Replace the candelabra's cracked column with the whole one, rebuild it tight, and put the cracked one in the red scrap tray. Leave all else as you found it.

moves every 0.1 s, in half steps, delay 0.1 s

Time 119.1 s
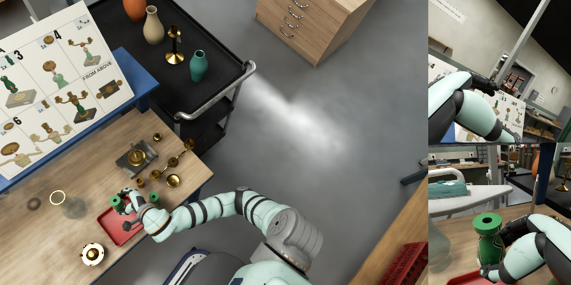C565 R450747298429570493493503600032t513515605i520560605m504560605e551737302 L414632235562506578574527439081t513510603i518411604m503411605e427687139

R500568457e508520458
R503566481500498500500e512512474
R503548495e512508482
R504528501e507506486
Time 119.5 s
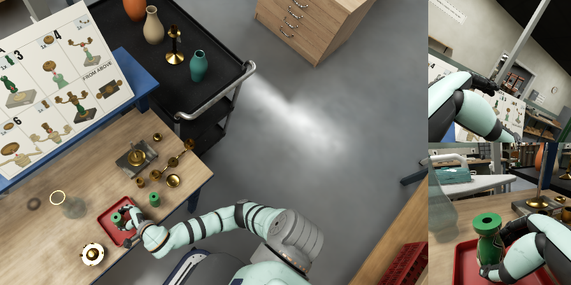C565 R449763290428569492492503600032t513515605i520560605m504560605e553742292 L414632235562506578574527439081t513510603i518411604m503411605e427687139

R503510502
hold
hold
hold
Rt501513497i499493498m501495498
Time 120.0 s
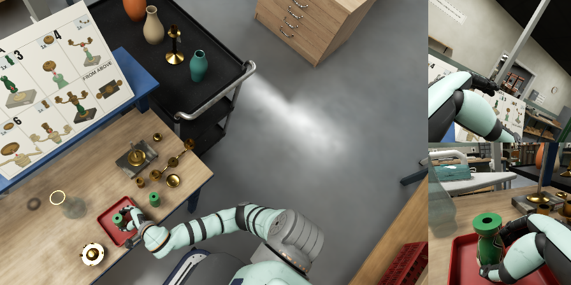C565 R449765290428569492492503600032t513515605i520560605m504560605e554742291 L414632235562506578574527439081t513510603i518411604m503411605e427687139

R503498499t500505500i500498500m500498500
Rt500499500i500501500m500501500
Rt500499500i500502500
Rt500498500i500502500m500502500
Rt500498500i500502500m500502500
Rt500495500i500506500m500507500
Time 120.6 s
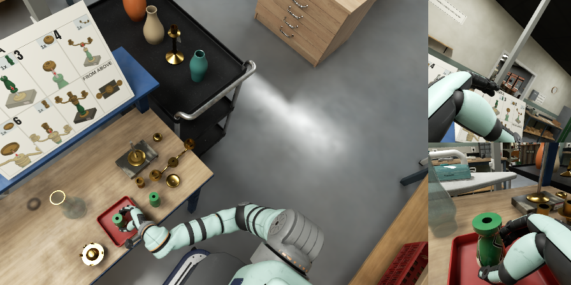C565 R449765290428569492492503600037t513513605i521562605m504562605e554742291 L414632235562506578574527439081t513510603i518411604m503411605e427687139

R502498501t500491500i499511500m500511500
Rt500493500i499510500
Rm501506500
hold
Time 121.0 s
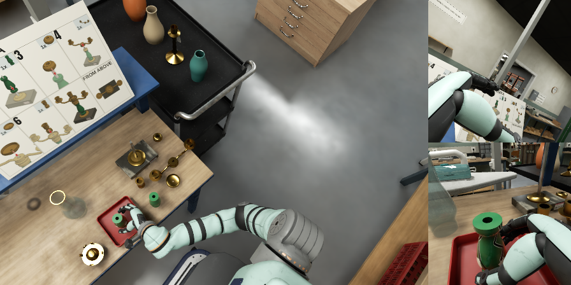C565 R449765290428569492492503600056t513505605i520573606m505573605e554742291 L414632235562506578574527439081t513510603i518411604m503411605e427687139

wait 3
R504494501
R518482502
R534468503
R546448503
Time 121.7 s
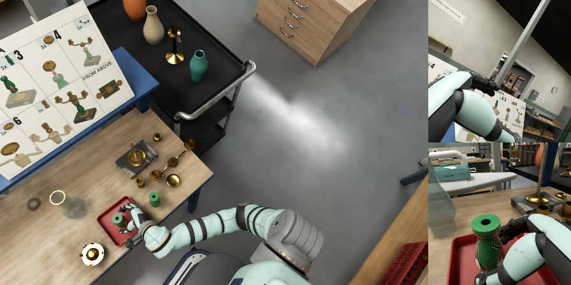C565 R452763290428569491491503600057t513504605i520574605m505574605e557743291 L414632235562506578574527439081t513510603i518411604m503411605e427687139

R555434507e538502501
R561428516500498500500e541498510
R568430528501496498500e547494519
R575448542502492497500e564486534
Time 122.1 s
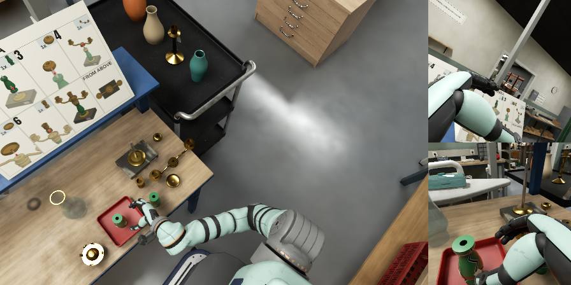C565 R464749293429569491490504599057t513504605i520574605m505574605e567743293 L414632235562506578574527439081t513510603i518411604m503411605e427687139

R581468555505490496500e583472552
R585490560505488496500e601454561
R584508557503488495500e608438561
R574522551502490497500e598434552
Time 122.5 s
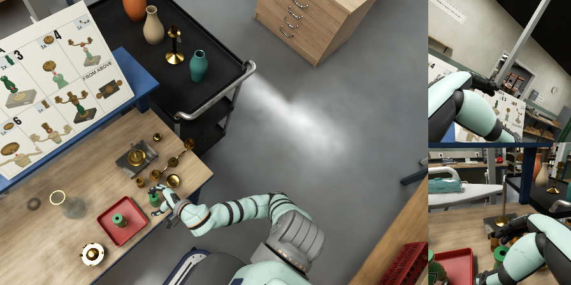C565 R481744305432572487482501598057t513504605i520574605m505574605e588733305 L414632235562506578574527439081t513510603i518411604m503411605e427687139

R554532542502490497500
R522534524
R497528505
R492514497
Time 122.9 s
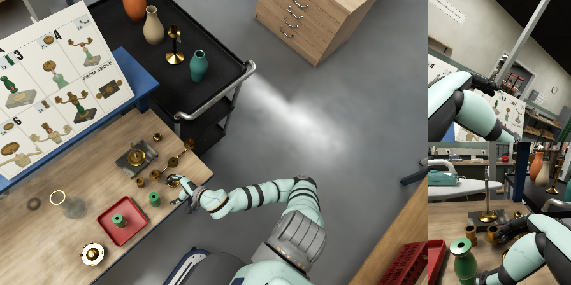C565 R490751312434574484477500597057t513504605i520574605m505574605e597726310 L414632236562506578574527439081t513510603i518411604m503411605e427687139

R498502499
hold
hold
hold
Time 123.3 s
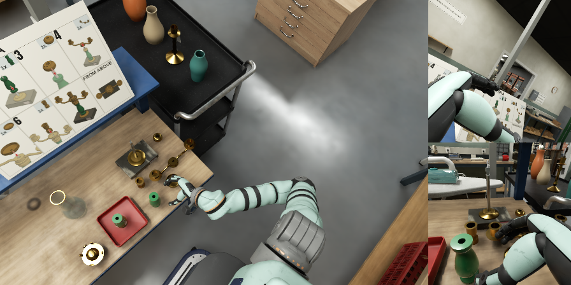C565 R489753312434574484477500597057t513504605i520574605m505574605e596727309 L414632235562506578574527439081t513510603i518411604m503411605e427687139

hold
R491508496
R480518494
R472528491
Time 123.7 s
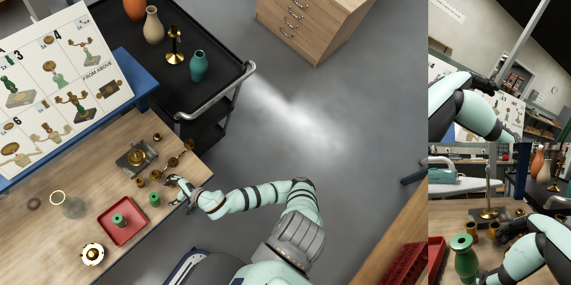C565 R488754311434574484477500597057t513504605i520574605m505574605e594729308 L414632235562506578574527439081t513510603i518411604m503411605e427687139

R466536490
R466538490e465518491
R469534492
R478524493
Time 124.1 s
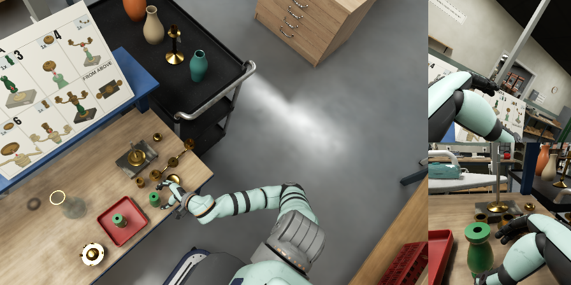C565 R480763309434574484477500597057t513504605i520574605m505574605e587733306 L414632235562506578574527439081t513510603i518411604m503411605e427687139

R486514496
R495506497
hold
hold
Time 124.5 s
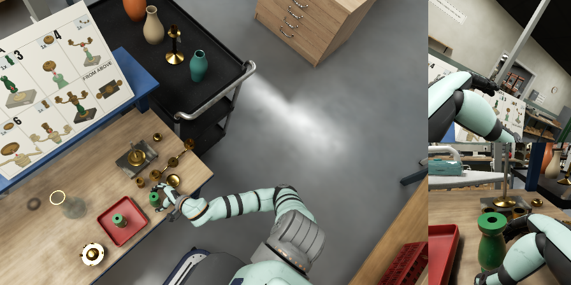C565 R477766308434574484477500597057t513504605i520574605m505574605e585734305 L414632235562506578574527439081t513510603i518411604m503411605e427687139

hold
Rt500505500i500496500m500495500
hold
Ri500496500m500495500
Rt500504500i500496500m500495500
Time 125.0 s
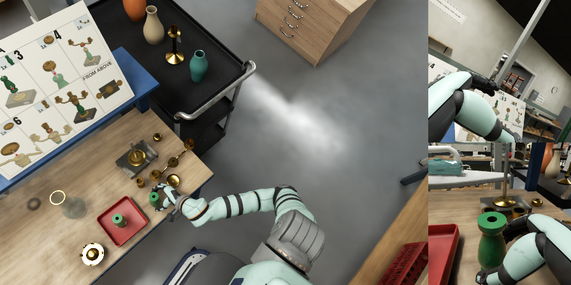C565 R477766309434574484477500597049t513508605i520570605m505569605e585734305 L414632235562506578574527439081t513510603i518411604m503411605e427687139

Rt500504500i500495500m500495500
Rt500504500i500495500m500495500
R502498501t500504500i500495500m500495500
Rt500504500i500495500m500495500
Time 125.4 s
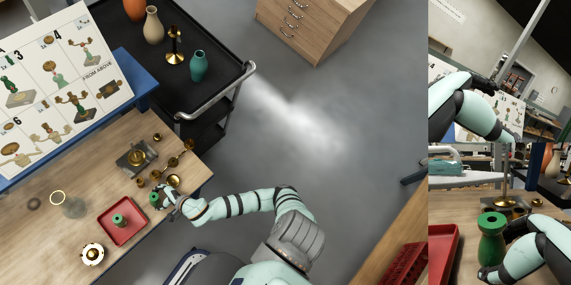C565 R477766309434574484477500597039t513513605i520565606m505564606e585734305 L414632235562506578574527439081t513510603i518411604m503411605e427687139

Rt499504500i500495500m500494500
Rt499500500i500494500m500500499
Rt500504499i500498499m500498499
Rt501512498i500496499m500495498
Rt501519496i499494498m500492498
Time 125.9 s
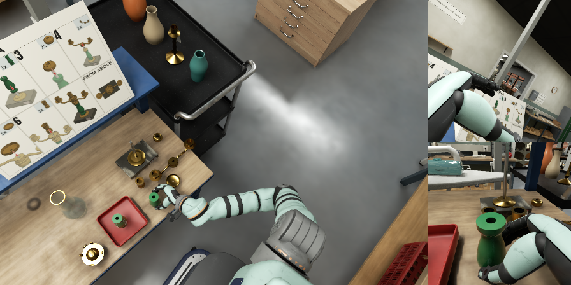C565 R477766309434574484477500597036t513513605i520561606m505562605e585734305 L414632235562506578574527439081t513510603i518411604m503411605e427687139

Ri499492498m500491497
Rt501519496i499491498m500490497
Rt501518496
hold
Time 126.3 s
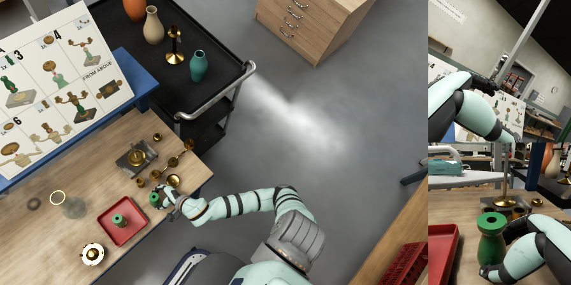C565 R477766309434574484477500597033t513515604i520561605m506561605e585734305 L414632235562506578574527439081t513510603i518411604m503411605e427687139

hold
R503490499
R503480499
R503470499
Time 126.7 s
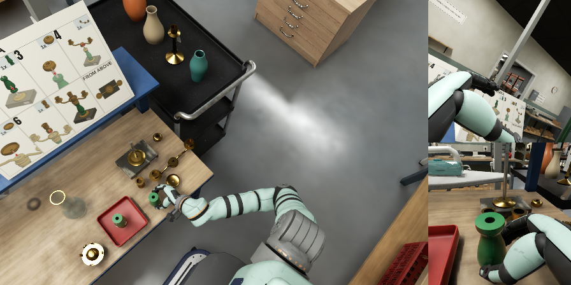C565 R477764309434574484477501597033t513515604i520561605m506561605e585734305 L414632235562506578574527439081t513510603i518411604m503411605e427687139

R503464499
R501468498
hold
R502494501
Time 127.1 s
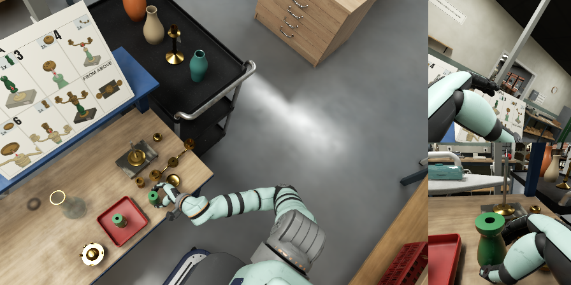C565 R477759308434574484477500597033t513515604i520561605m506561605e584734305 L414632235562506578574527439081t513510603i518411604m503411605e427687139

hold
hold
R498480511e493494514
R490460522500504500500t503518496e483492522
R483438537499508502500e470492524
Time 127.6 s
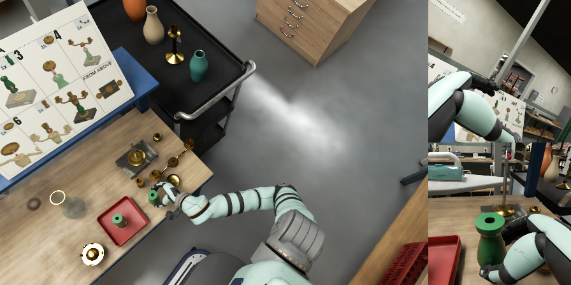C565 R476758310434574484477500597033t513515604i520561605m506561605e584734307 L414632235562506578574527439081t513510603i518411604m503411605e427687139

R478422548499508502500e464490526
R476416551497508501500e454488530
R476414551497510501500e449486531
R477412554499512502500e444484531
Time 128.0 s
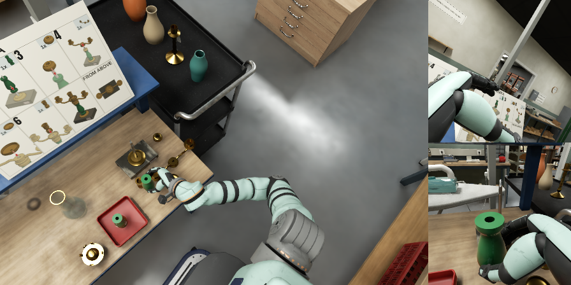C565 R471743319433573487483502598033t514515604i520561605m506560605e576731312 L414632235562506578574527439081t513510603i518411604m503411605e427687139

R477412554499510502500e443478529
R477414554499510502500e440474530
R473420559499510502500e442468531
R470442569500508500500e449466531
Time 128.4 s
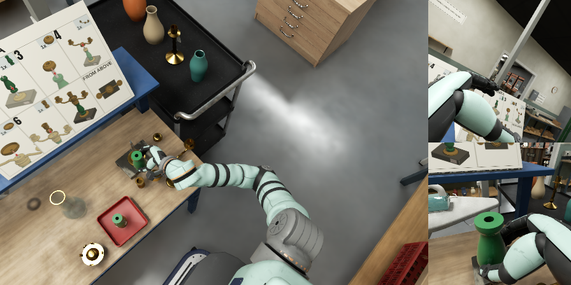C565 R466724331432572491490503599033t514515604i520561605m506560605e564727319 L414632235562506578574527439081t513510603i518411604m503411605e427687139

R467466576500508500500e461466527
R472488565499506502500e475474520
R483498544
R495500523
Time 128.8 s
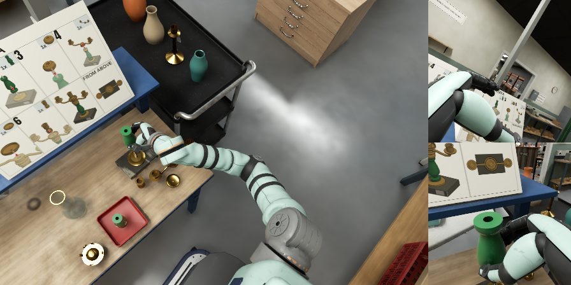C565 R457716348431572494496505600033t514515604i520561605m506560605e554719325 L414632235562506578574527439081t513510603i518411604m503411605e427687139

hold
hold
hold
R501498498
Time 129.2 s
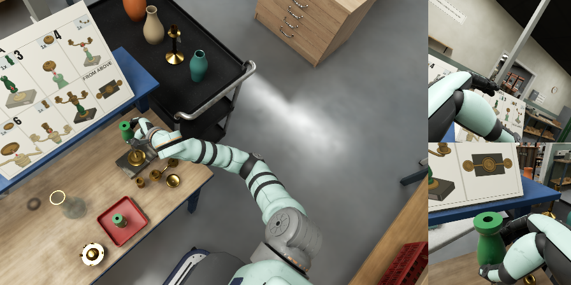C565 R457717350431572494496504600033t514515604i520561605m506560605e555719326 L414632235562506578574527439081t513510603i518411604m503411605e427687139

hold
hold
R501498498t500518496m499491498
hold
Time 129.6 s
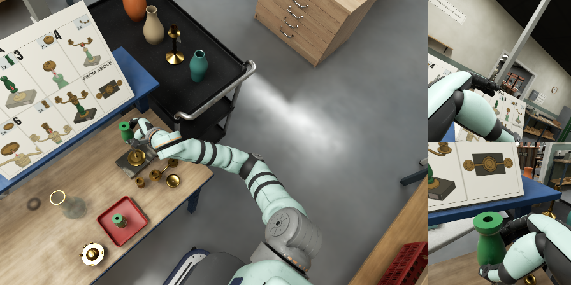C565 R457717349431572494496504600033t514515604i520561605m506560605e554719325 L414632235562506578574527439081t513510603i518411604m503411605e427687139

hold
hold
R503502499501500503500
R506508499502500504500
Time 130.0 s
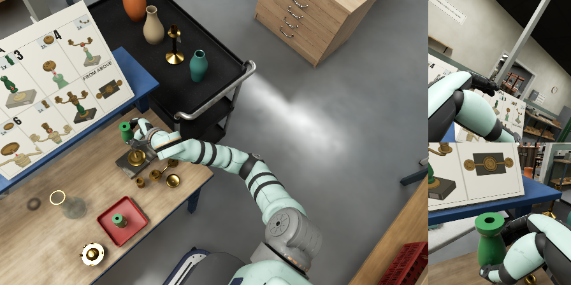C565 R456717349431572494496504600033t513515604i520561605m505561606e554719325 L414632235562506578574527439081t513510603i518411604m503411605e427687139

R506510499502500504500
R503506499
R503506499
R503506499
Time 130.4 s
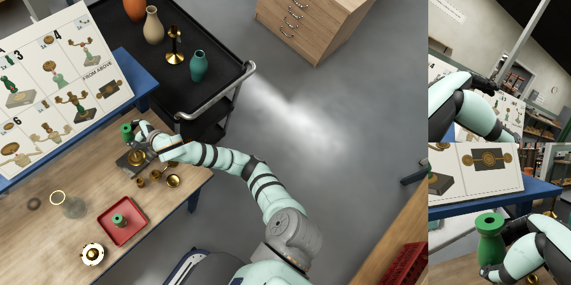C565 R457720349429571495496503600033t513515604i520561605m505561606e556721324 L414632235562506578574527439081t513510603i518411604m503411605e427687139

R503502499
hold
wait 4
R504494501
hold
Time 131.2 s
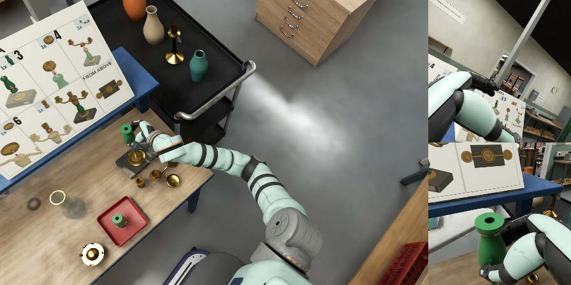C565 R457721349429571495496503600033t513515604i520561605m505561606e556721324 L414632235562506578574527439081t513510603i518411604m503411605e427687139

hold
hold
R503504499
R501510498
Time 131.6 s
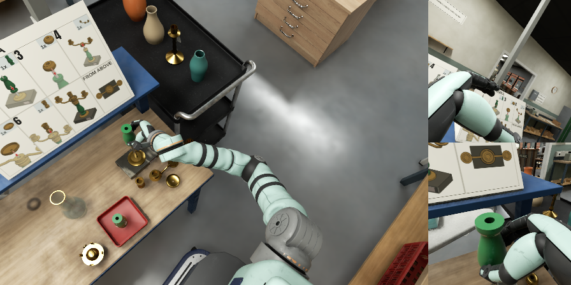C565 R457721349429571495496503600033t513515604i520561605m505561606e557721324 L414632235562506578574527439081t513510603i518411604m503411605e427687139

R501512498
R502514501
R504514501
R503518499t503518496
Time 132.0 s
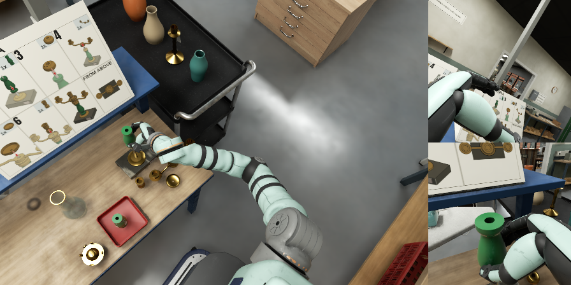C565 R457725349429571495496503600033t513515604i520561605m505561606e558722323 L414632235562506578574527439081t513510603i518411604m503411605e427687139

R503534499
R503548499
R503558499e514512490
R503564499e512512489
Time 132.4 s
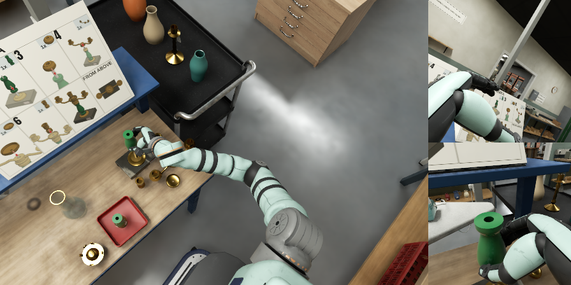C565 R457735349429571495496503600033t514515604i520561605m505560606e560725321 L414632235562506578574527439081t513510603i518411604m503411605e427687139

R503564499e510514485
R504564498e507514486
R504558498e504514486
R504552501e503512488
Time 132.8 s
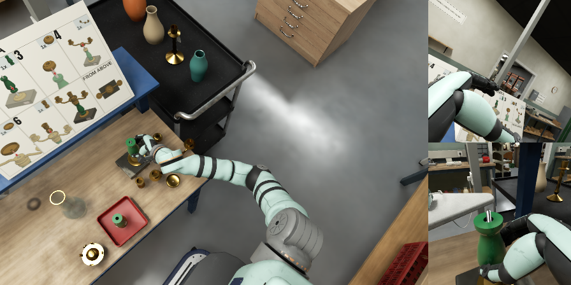C565 R457750349429571495496503600033t514515604i520561605m505560606e562728318 L414632235562506578574527439081t513510603i518411604m503411605e427687139

R503536499t500518496m500491497e501508491
R503520499e499504494
R503506499e498502499
Re497500501
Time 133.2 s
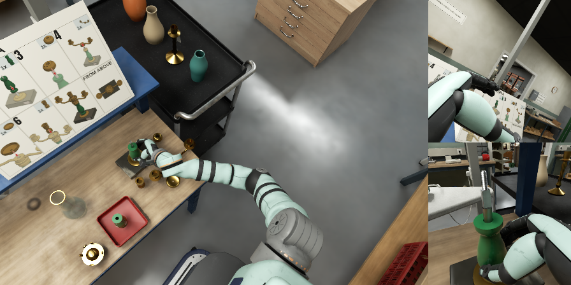C565 R457756349429571495496503600033t513515604i520561605m505560606e562729316 L414632235562506578574527439081t513510603i518411604m503411605e427687139

hold
hold
Rt501509499i499496500m500495499
Rt501500500i500499500m500499500
Rt500499500i500501500m500501500
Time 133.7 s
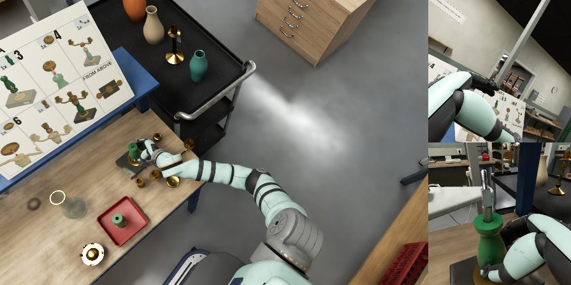C565 R457756349429571495496503600034t513515604i520561605m505561606e562729316 L414632235562506578574527439081t513510603i518411604m503411605e427687139

Rt500499500i500502500m500502500
R503498499t500499500i500503500m500502500
Rt500498500i500503500m500503500
Rt500492500i500508500m500510499
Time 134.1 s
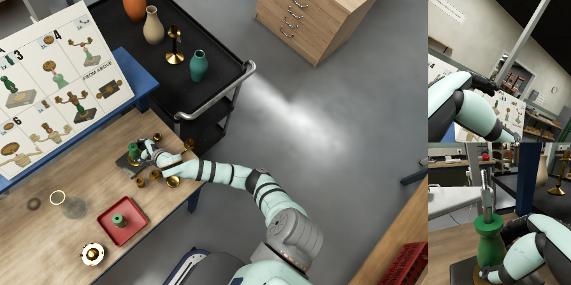C565 R457756349429571495496503600039t513512605i520564605m505563606e562729316 L414632235562506578574527439081t513510603i518411604m503411605e427687139

Rt500491500i500510500m500511499
Rt500494500
hold
hold
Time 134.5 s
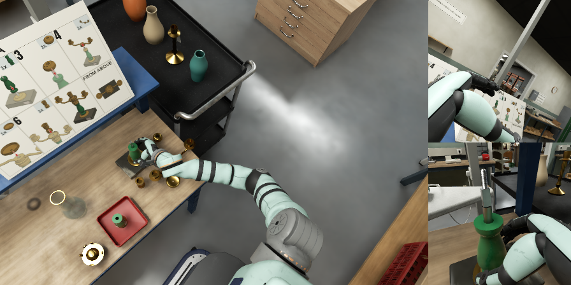C565 R457756349429571495496503600056t513505605i520574605m505574605e562729316 L414632235562506578574527439081t513510603i518411604m503411605e427687139

hold
R510488499
R526472500
R542460506501498498500
R553454513502496494500
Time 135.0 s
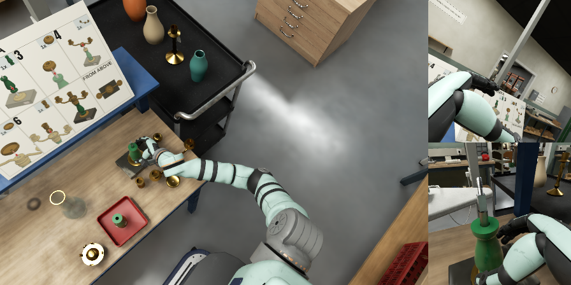C565 R459753350429571495496503600057t513505605i520574605m505574605e565729317 L414632235562506578574527439081t513510603i518411604m503411605e427687139

R550464523504490486500
R533486534507482478500e521452545
R520502539509480472500e505448547
R513510539510480471500
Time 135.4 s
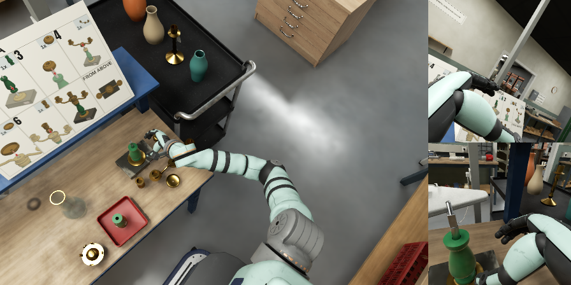C565 R469747354437578492488500599057t513505605i520574605m505574605e572722323 L414632235562506578574527439081t513510603i518411604m503411605e427687139

R511512538510478471500
R511512538510478471500
R511512538510478471500
R512512536509478472500
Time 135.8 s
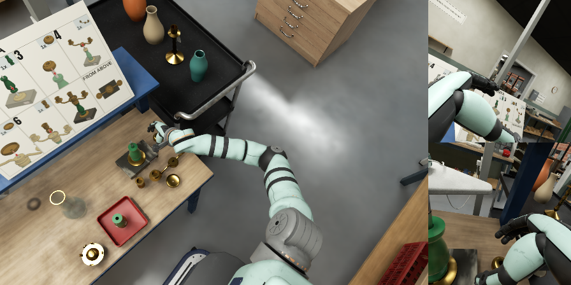C565 R472752364461591490470497595057t513505605i520574605m505574605e569711332 L414632235562506578574527439081t513510603i518411604m503411605e427687139

R512512536509480472500
R511514538510480471500
R508518532509482475500
R504524519506486483500
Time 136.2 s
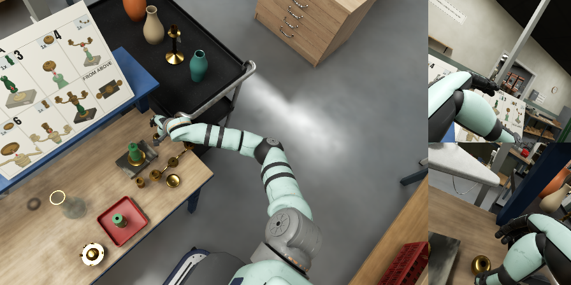C565 R474755372480598492456499590057t513505605i520574605m505574605e565707335 L414632235562506578574527439081t513510603i518411604m503411605e427687139

R502520511504492491500
R502508504
hold
hold
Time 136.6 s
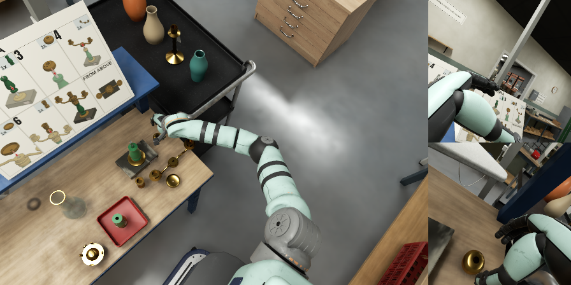C565 R475760375489599494450500587057t513505605i520574605m505574605e562707335 L414632235562506578574527439081t513510603i518411604m503411605e427687139

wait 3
R501498498
hold
hold
R499512497t500503500i500497500m500497500
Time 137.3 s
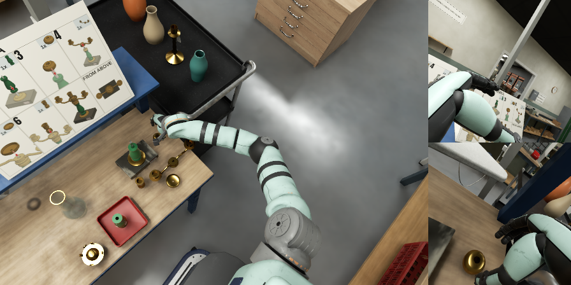C565 R475760375489599494450500587057t513505605i520574605m505574605e562707335 L414632235562506578574527439081t513510603i518411604m503411605e427687139

R499528494t500504500i500498500m500498500
R497538493t500510500i500496500m500496500
R496544495t500502500i500499500m500499500
R498536496t500499500
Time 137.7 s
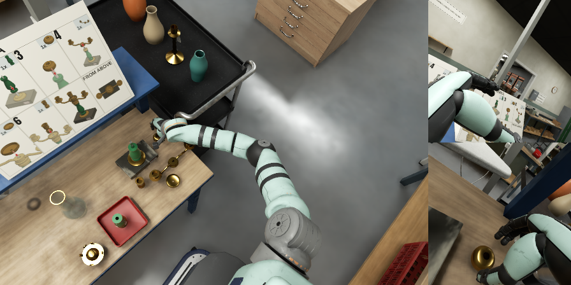C565 R474768374489599494450500587047t513511605i520571605m505571605e560711332 L414632235562506578574527439081t513510603i518411604m503411605e427687139

R499522497
R501508498
R501500498
hold
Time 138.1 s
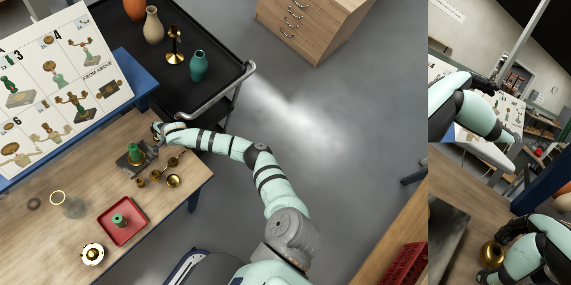C565 R473772373489599494450500587050t513508605i520571605m505572605e559712331 L414632235562506578574527439081t513510603i518411604m503411605e427687139

hold
Rt500505500i500495500m501495500
hold
Ri500495500m500495500
Rt500504500i500495500m500495500
Rt500504500i500495500m500495500
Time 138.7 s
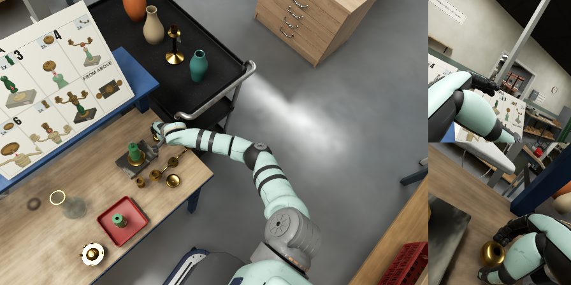C565 R473772373489599494450500587042t513512605i520566605m506567605e559712331 L414632235562506578574527439081t513510603i518411604m503411605e427687139

Rt500504500i500495500m500495500
Rt500504500i500495500m500495500
Rt500504500i500497500m500495500
Rt500501500i500499500m500499500
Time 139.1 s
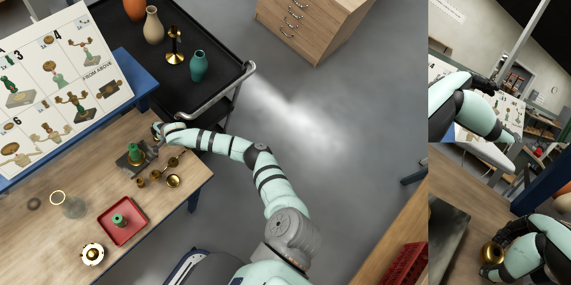C565 R473772373489599494450500587033t513515605i520561606m505561605e559712331 L414632235562506578574527439081t513510603i518411604m503411605e427687139

Rt500506499i500498499m500499499
Rt500510498i499495499m500497499
Rt501512498m500496499
Ri499493499m500494499
Rt501511498
hold
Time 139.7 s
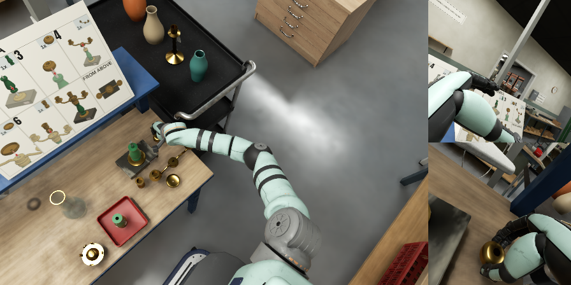C565 R473772373489599494450500587031t513517605i520560605m506560605e559712331 L414632235562506578574527439081t513510603i518411604m503411605e427687139

hold
R503492499
R503480499
R501470498
R501462498
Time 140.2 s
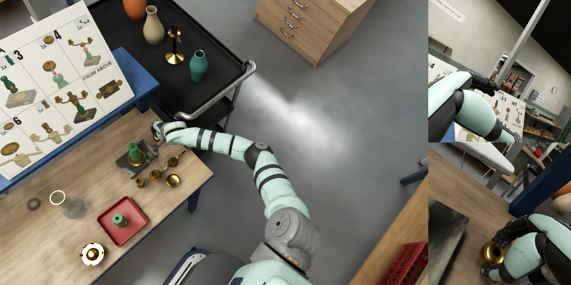C565 R473769373489599494450500587031t513517605i520560605m506560605e560711332 L414632235562506578574527439081t513510603i518411604m503411605e427687139

R503466499
R503482499
hold
hold
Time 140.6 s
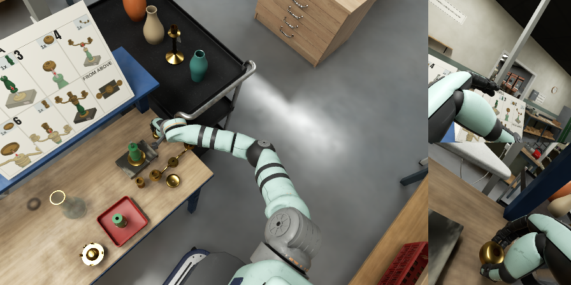C565 R474765373489599494450500587031t513517605i520560605m506560605e560710333 L414632235562506578574527439081t513510603i518411604m503411605e427687139

R497480493500498500500
R493460488500496500500
R489436483500492500500
R485418476500490500500e500464519
